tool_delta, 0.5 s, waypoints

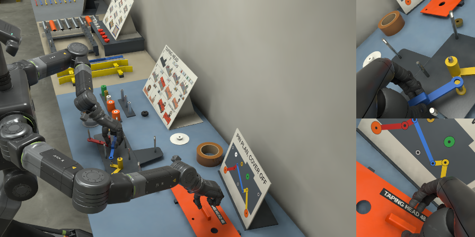R 109 990 914, 0 100 0, 93 0 38, 38, tips 15 20 124, 24 73 125, 6 73 125, -10 40 66, -21 39 60. L -272 980 1240, 0 99 -16, -100 1 3, 8, tips 16 -34 124, 23 -57 125, 7 -56 126, -10 -38 58, -22 -42 51. Base. Camera 1063, 0 56 83, 100 -1 0

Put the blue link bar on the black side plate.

R500500500500500500501t500500500i500500500m500500500r500500500l501500500 L499500513500500500492t502482494i498508497m499510496r500500500l501501501 B500500500
